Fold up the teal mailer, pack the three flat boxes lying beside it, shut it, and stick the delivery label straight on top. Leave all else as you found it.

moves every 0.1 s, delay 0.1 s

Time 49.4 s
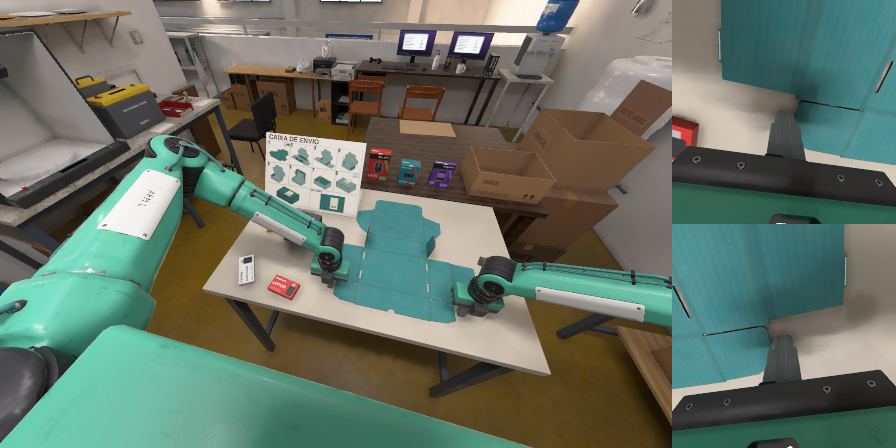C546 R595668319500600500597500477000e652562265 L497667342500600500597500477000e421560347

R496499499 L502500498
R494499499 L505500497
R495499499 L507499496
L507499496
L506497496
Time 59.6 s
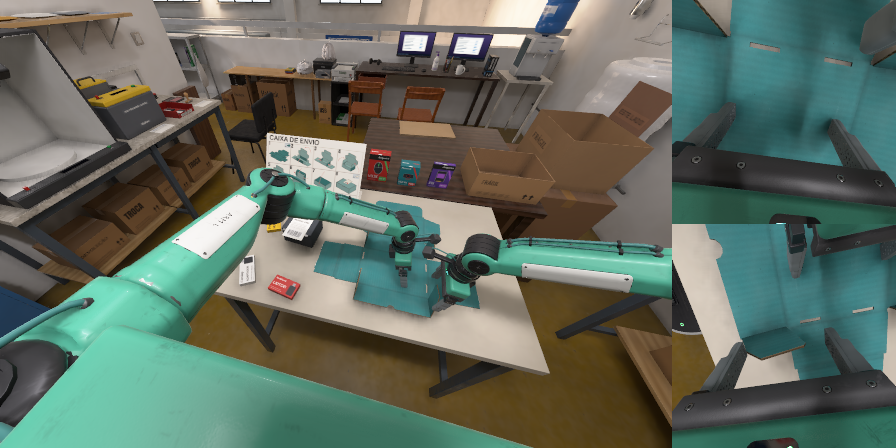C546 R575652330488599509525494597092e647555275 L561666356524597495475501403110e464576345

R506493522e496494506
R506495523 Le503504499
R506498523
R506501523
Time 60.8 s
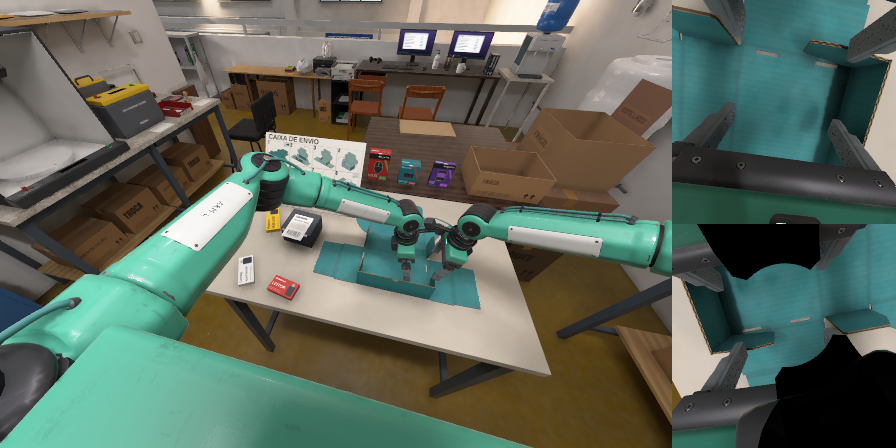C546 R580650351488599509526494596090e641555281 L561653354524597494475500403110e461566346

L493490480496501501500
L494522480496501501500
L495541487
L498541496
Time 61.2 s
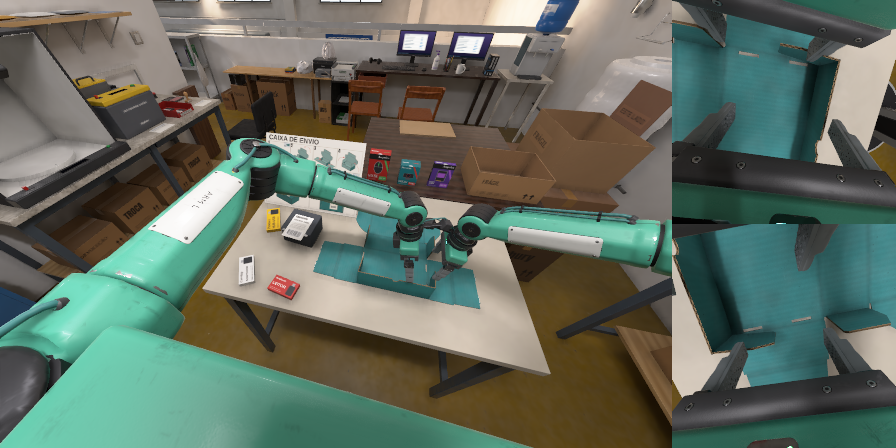C546 R581650351488599510526494596090e641554282 L559650346522597489474495404110e460565347

L499535501
L500527502e507518496
L499518503
L499512502
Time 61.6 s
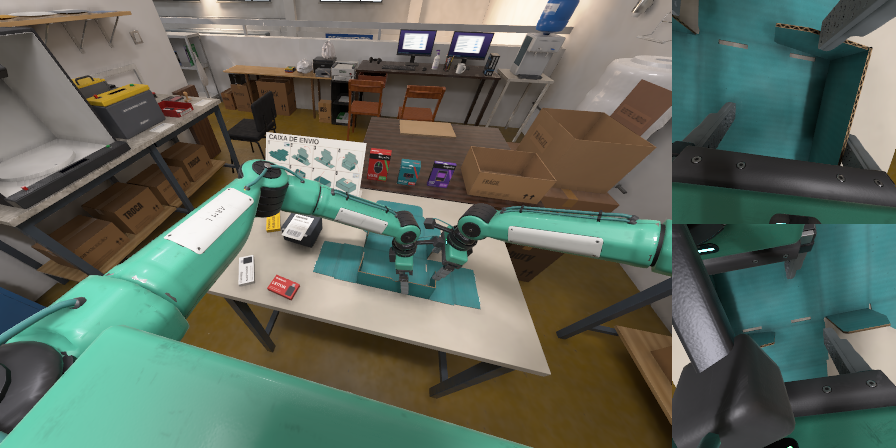C546 R580650351488599510526494596090e641554281 L559662346522597489474495404110e461572346

L499510502
L500510502
L500510502
hold
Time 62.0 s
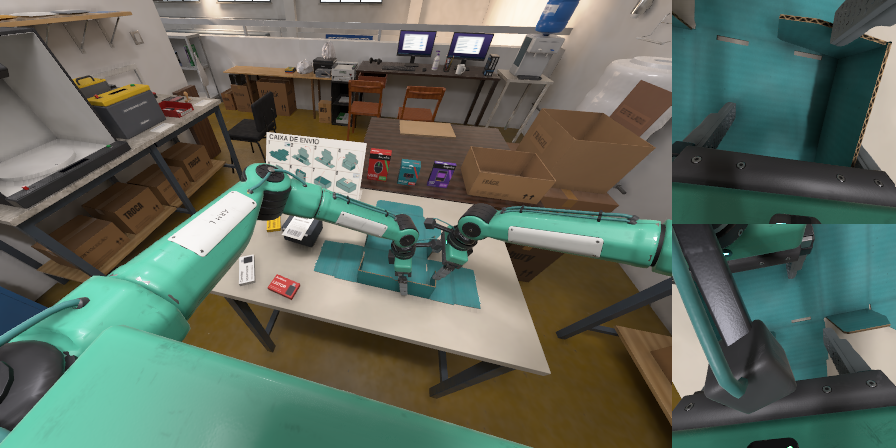C546 R581649351488599510526493596090e641554282 L559665348522597490474496404110e463574346

hold
L499509501
R500502500
R501491502 L499509501
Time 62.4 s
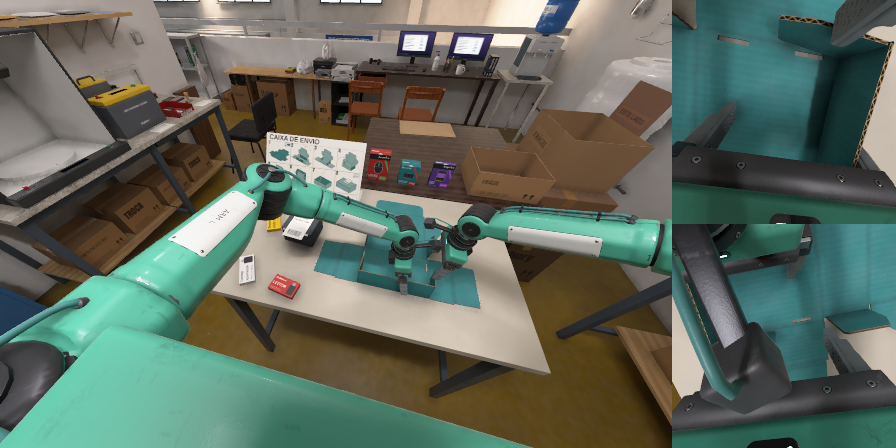C546 R581649352488599510526493596090e641554283 L559665348523597492474498403109e463574346

R502481508500500500500
R506481523497500501500
R509490538494499502500e483502520
R511496547493499502500e475507529 Le502511497
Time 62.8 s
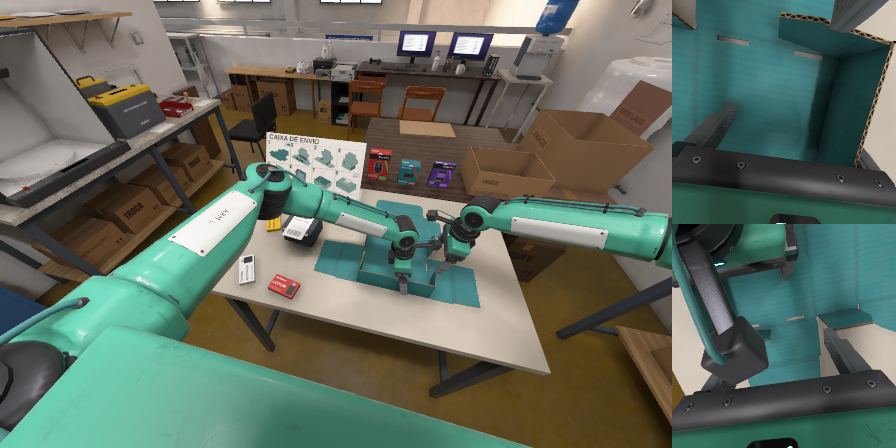C546 R582644356488599509526495596091e641553284 L559665349523597492474498403109e463574346

R511501547493499502500e471512531
R509514536494500501500
R506530524
R503533512499500500500
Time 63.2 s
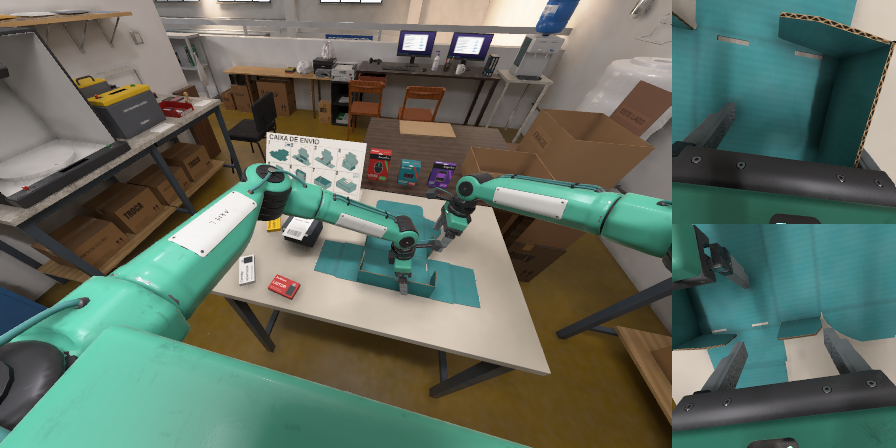C546 R587645373485599498525506597091e630557295 L560665348523597492474498403109e463574346

R501529503
R500517497
R499507494
R498501492
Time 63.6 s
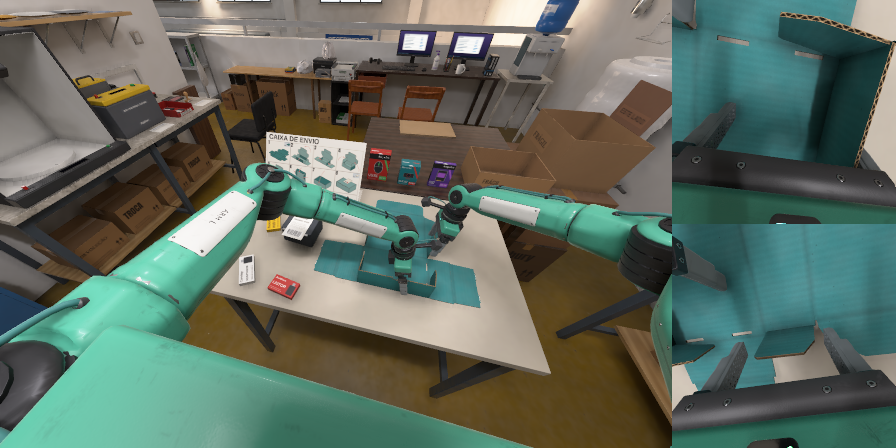C546 R587656376484599497525507597091e626565297 L559665348523597492474498403109e462574346

R497499491
R497494490e504492498
R497489488
R496486485
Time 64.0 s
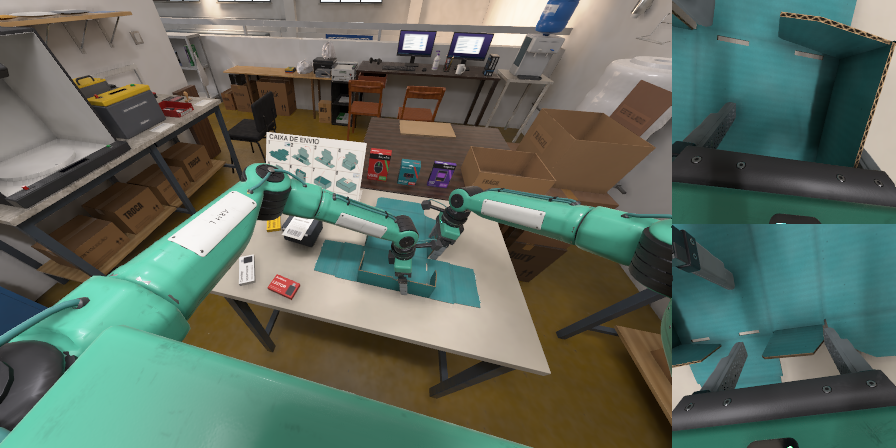C546 R587656373485599498525506597092e628563296 L559665348523597492474498403109e462574346

R495487482
R494490480
R494493478
R494495477
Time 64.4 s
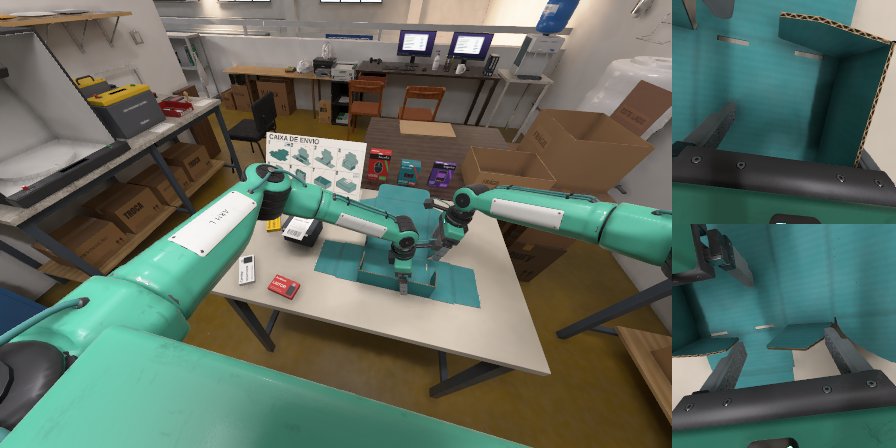C546 R585650367485599499525505597093e633558292 L559665348523597492474498403109e462574346

R494498476
R494500476e506497494
R494503477e506498494
R494506478499500500500e506500493
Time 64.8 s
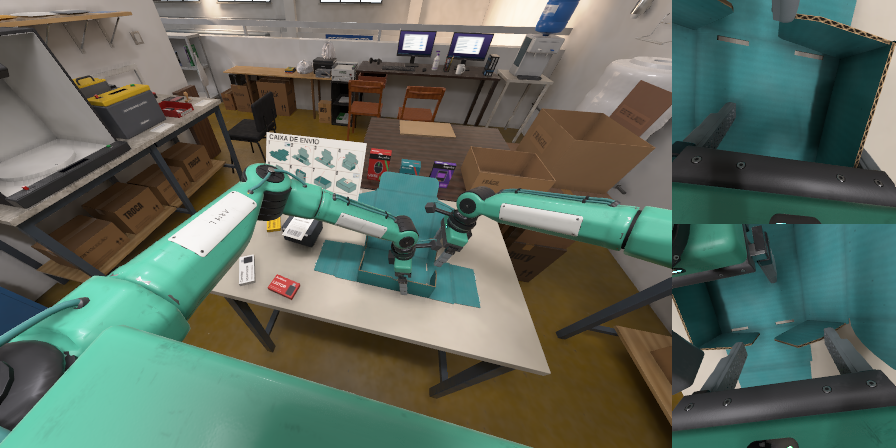C546 R583647359485599500525504597092e637556288 L559665348523597492474498403110e462574346

R494509479501501499496e506500493
R495511482502501499500e505500494
R497512486501501499484
R498511491500500500500
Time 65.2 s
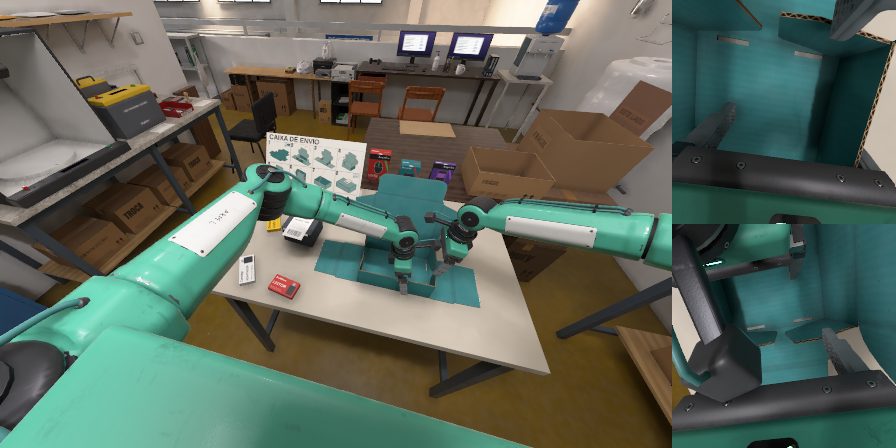C546 R581648352486599504526500597087e640554284 L560665349523597492474498403110e463574346

R499508497499500500493
R499507499
R499506500499500500492
R499507500
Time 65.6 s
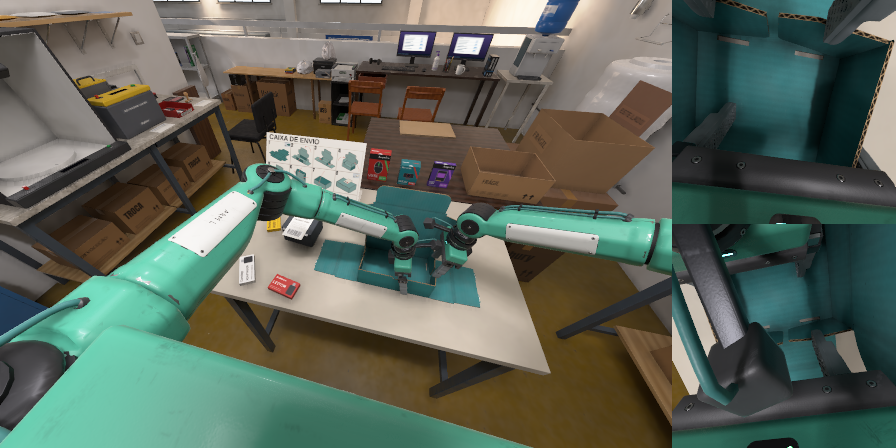C546 R580650350487599505526499597064e641554284 L560665349523597492474498403109e463574346

hold
hold
L496494496e498496501
L492478494e491486504
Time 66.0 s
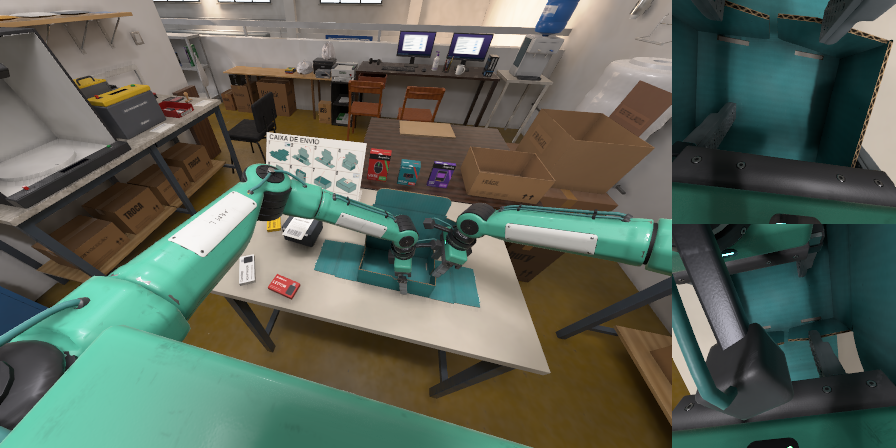C546 R580650350486599504526500597057e641555284 L560665349523597492474498403109e463574346

L487457497e481474507
L478446501498499500485e472468508
L469453503499492501500e466467507
L460468504498484503466e463472505
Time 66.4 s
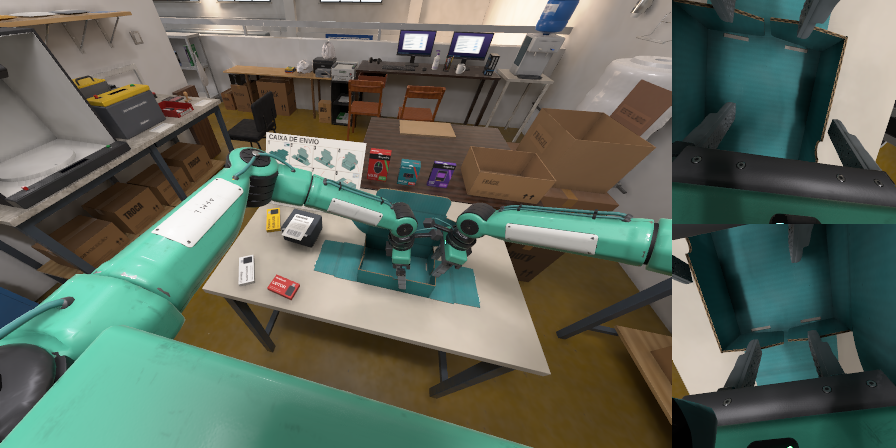C546 R580651350486599504526500597056e640555283 L554651347522597490474496403105e455564348

L451484504498476505500e459480503
Re499503503 L445493505498471505472e456482500
L441499504498468506500e457485498
L441500504497467506472e458488496
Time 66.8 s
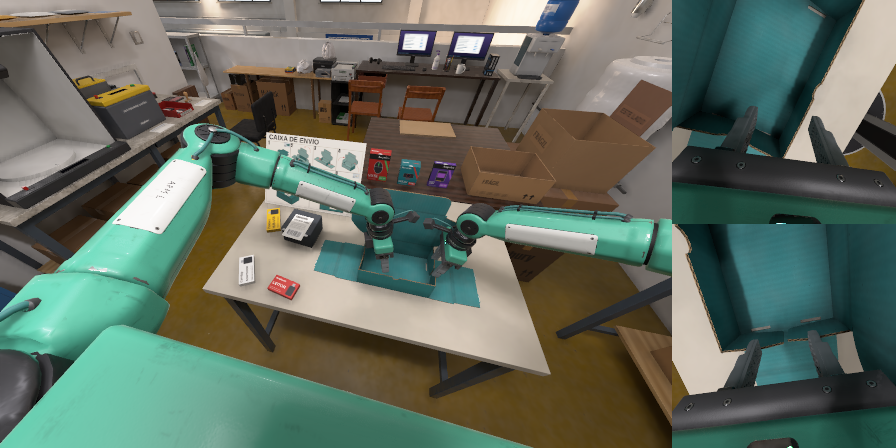C546 R580651350486599504526500597056e640554283 L532642349519598495512493401046e433552349

L444500505498468506500e459488494
L446502506498468506474e463491493
L451505506498468506500e469496493
L454507509498468506500e473498493
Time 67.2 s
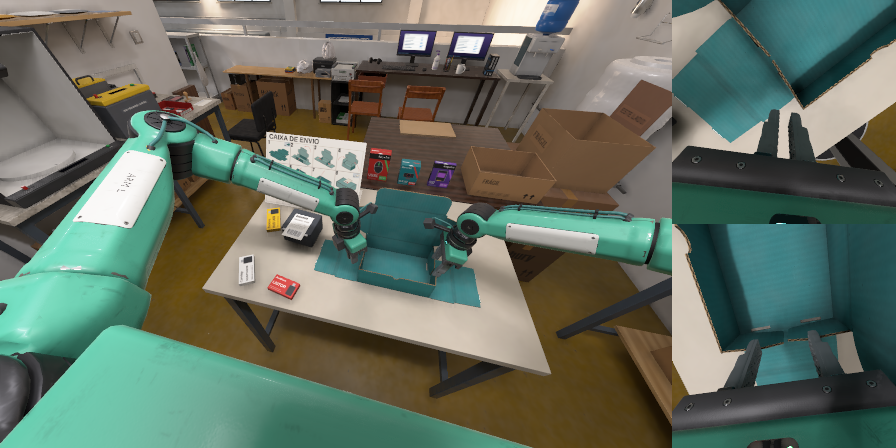C546 R580650350486599504526500597056e640554283 L509643352513599500556493418000e417548346

L450516513498468506500e472504492
L447521518498468506500e470507491
L451525519498470506500e478510493
L461525518499473505500
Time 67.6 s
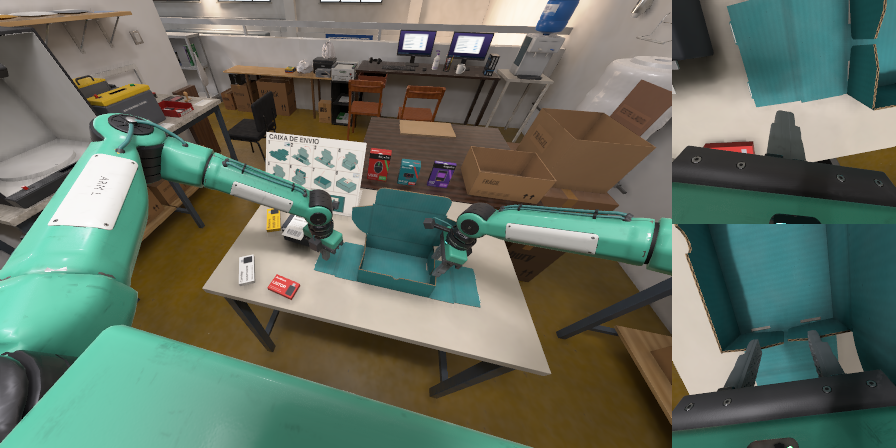C546 R580651350486599504526500597056e641554283 L488650358504600501588497452000e405550343

L475525513499481503500
L486524508500490502500
L494523503500496501500
L498520500e503518501
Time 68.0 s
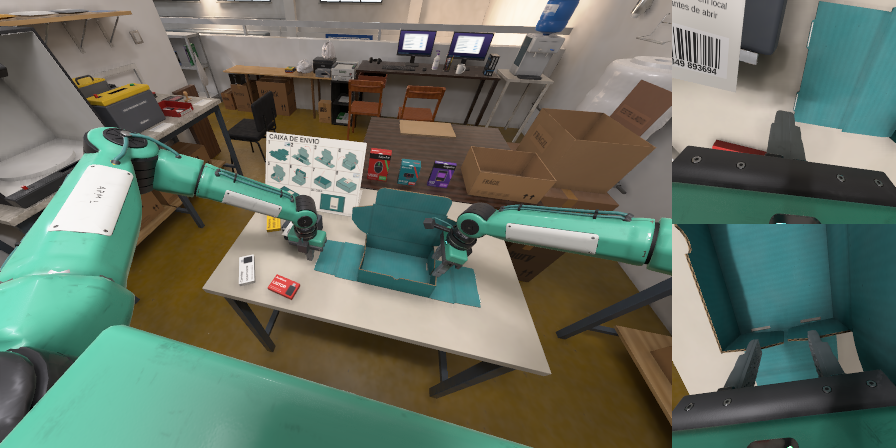C546 R580650350486599504526500597056e641554283 L479659363500600500597500474000e403554342

L500515499e501517500
L501509499e499515499
L501506499
L500505500
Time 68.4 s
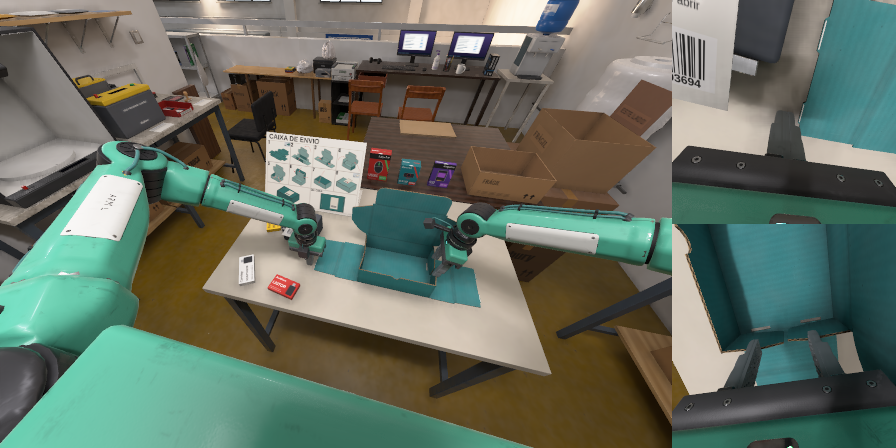C546 R580650350486599504526500597056e641554283 L479666363500600500597500475000e403561342

L500503500
hold
hold
L503501499
L505501497
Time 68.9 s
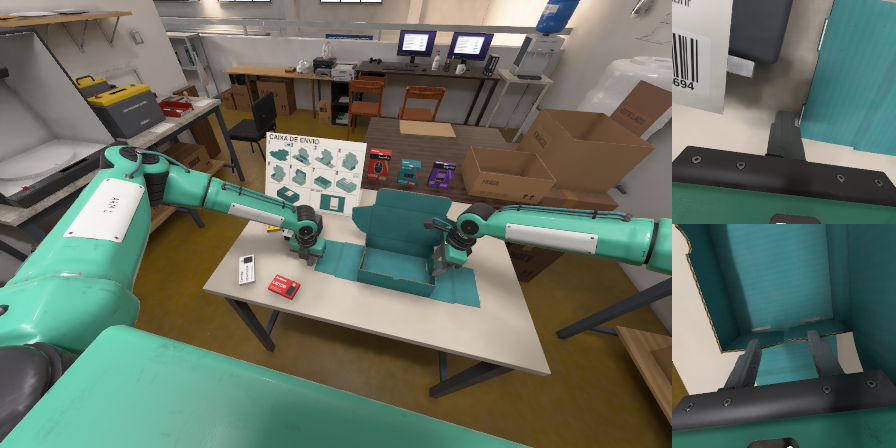C546 R580651350486599504526499597056e641554283 L479667363500600500597500475000e404562342

L508501496500500500500
L508500495
L507498496
L504495498
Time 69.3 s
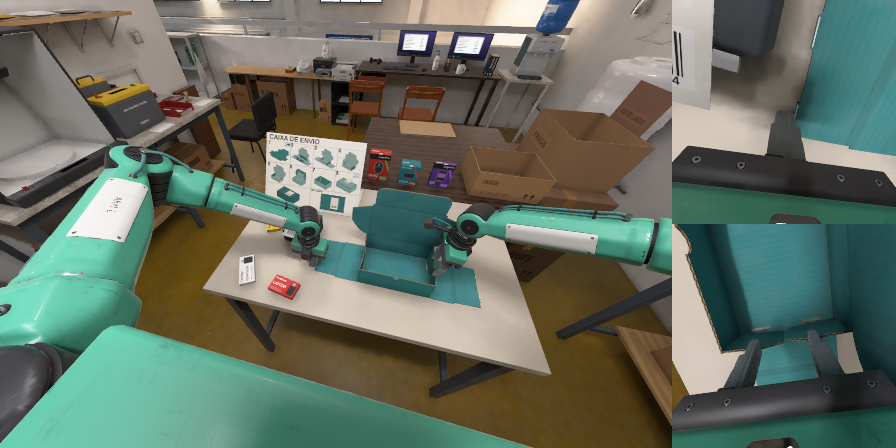C546 R580651350486599504526500597055e641554283 L481667362500600500597500475000e405562342

L504491498499500496500
L504488498498500493500
L506486498497500488500
L508484498496500483500
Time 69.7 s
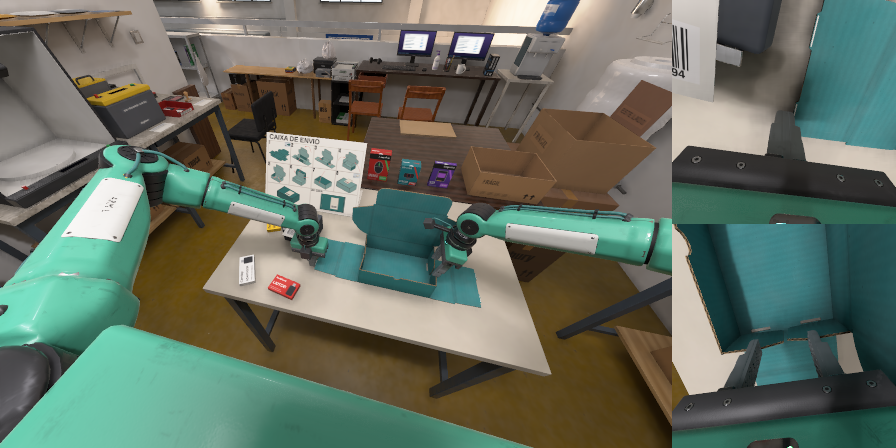C546 R580651350487599504526499597055e641554283 L481664361503600499597497475000e403561341

L510485498495500480500
L511487497495500480500e475508486
L513489496495500480500e479510487
L515490496495500480500
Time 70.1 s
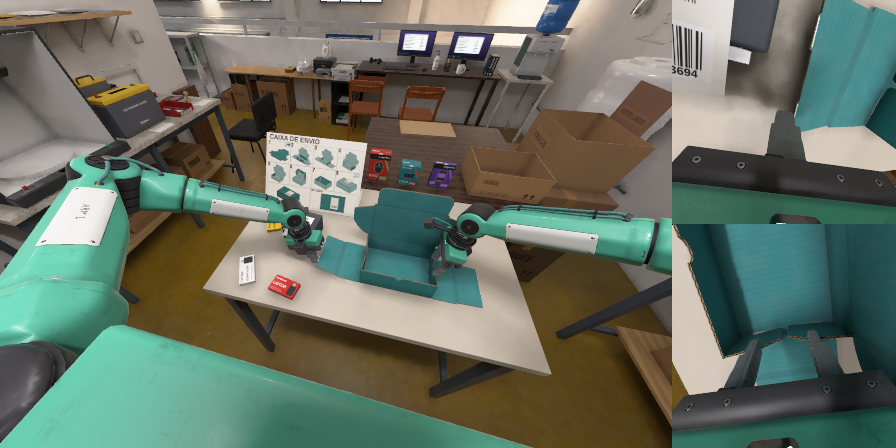C546 R580650350486599504526499597055e641554283 L484659361528596493593471477000e392563336

L516492497495500480500
L516494498495500480500
L517498500495499480500
L517501501496499480500
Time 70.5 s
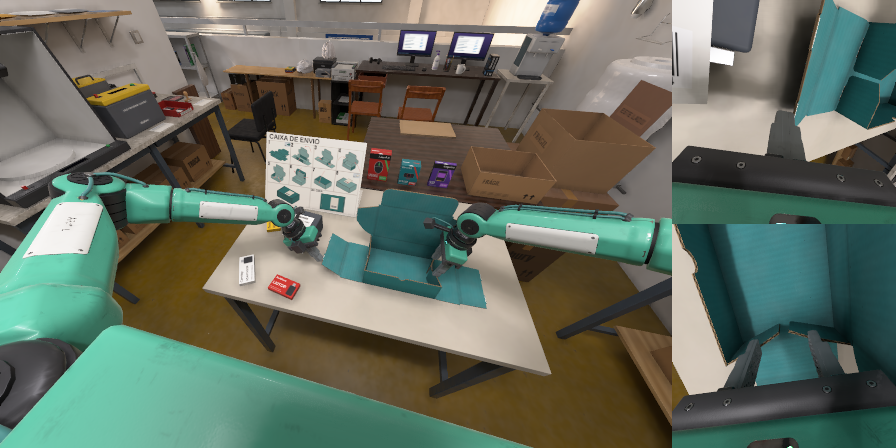C546 R581650350486599504526499597056e641554283 L490655360555582485579443480000e384573329

L517507501497500485500
L514510501498500491500
L511508501
L507504501501500501500
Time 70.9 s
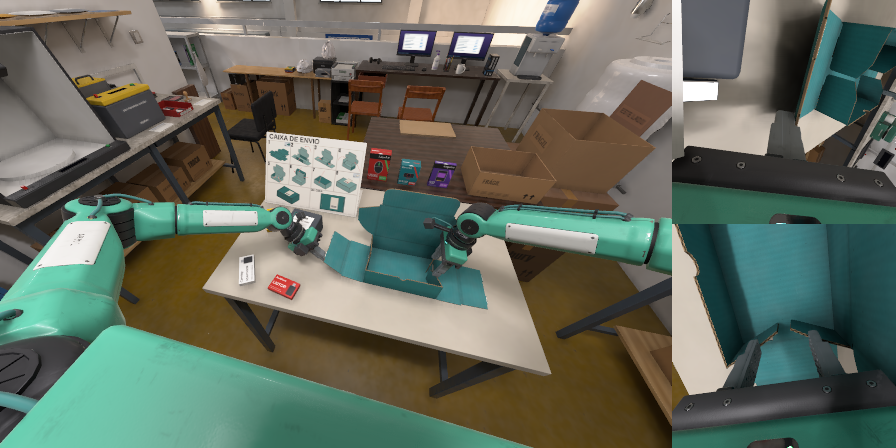C546 R580650350486599504526500597057e641554283 L495658361569570482568429483000e384581327

L507493501502500509500e514482515
L509482502504500515523e519464522
L511477505505500517500
L512478507504500516540
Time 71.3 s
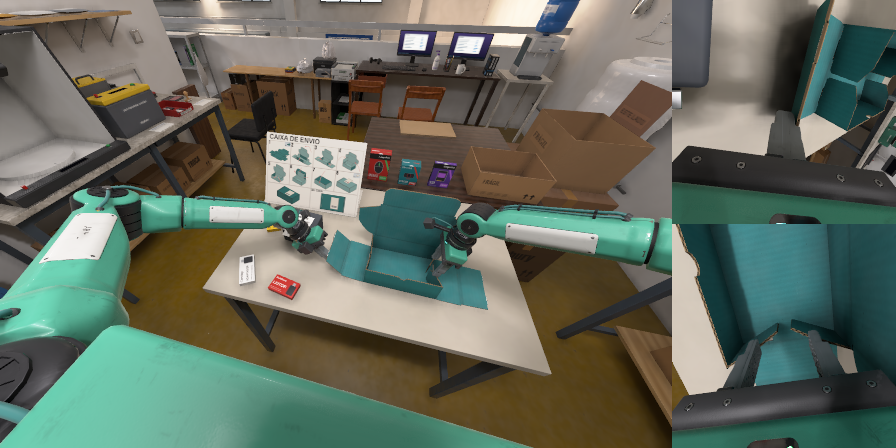C546 R581650350487599504526499597056e641554283 L498656361562577484575436481003e389575332

L518480509503500512533
L522483511503499508523
L526487509502499505500
L529490504
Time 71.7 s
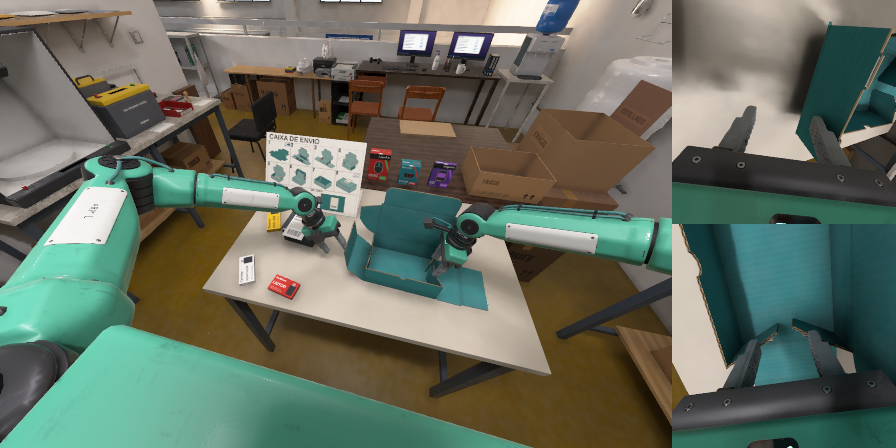C546 R580650350486599504526499597057e641554283 L504648365547587488585451478065e398564339

L531494499e530498512
L531499496e530499511
L530506494500500500500e528503509
L527512493500500500495
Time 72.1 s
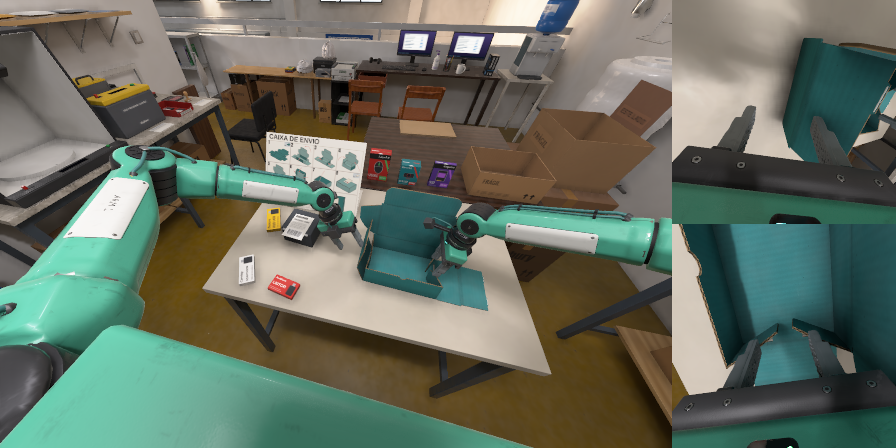C546 R580650350486599504526499597056e641554283 L516645365545588488586453478065e409562344

L525515492503499503500
L523515493505498505497
L515512496507498506500
L507510499508498505497
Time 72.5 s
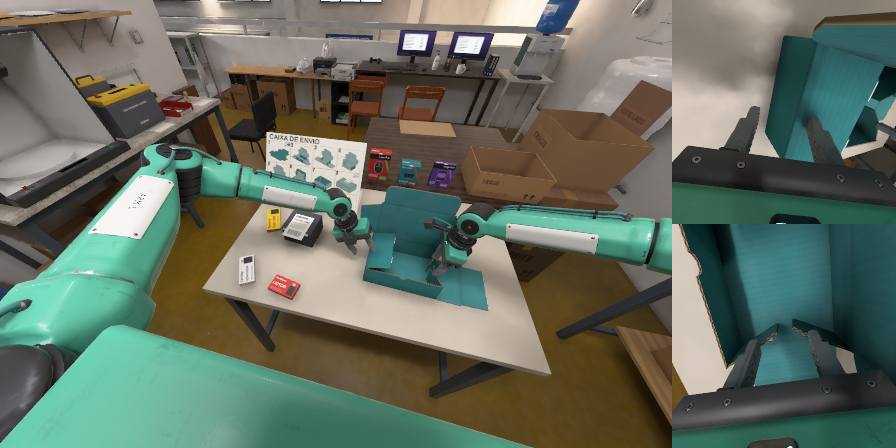C546 R581650350487599505526499597057e641554283 L527650363543590492587456478056e421563347

L502510501508497506500e516489503
L500513502509497507494e520489504
L500517505513496509500
L499515508516496510493
